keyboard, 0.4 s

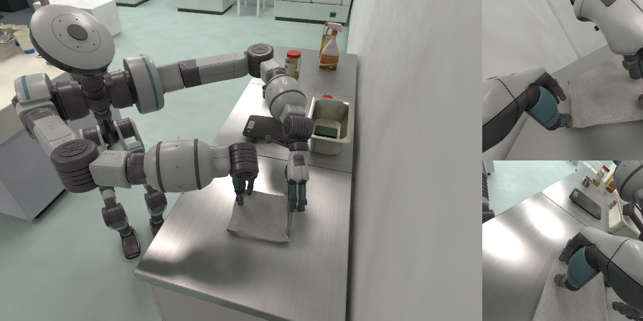R 5 780 716, -4 99 -12, 25 13 96, 36, tips 21 30 153, 30 86 154, 6 86 154. L 173 774 678, 0 95 -32, -3 32 95, 36, tips 22 -30 153, 30 -86 154, 6 -87 154. Camera 805, 0 66 75, 100 0 0

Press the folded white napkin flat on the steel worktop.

L> a14 r14 s25
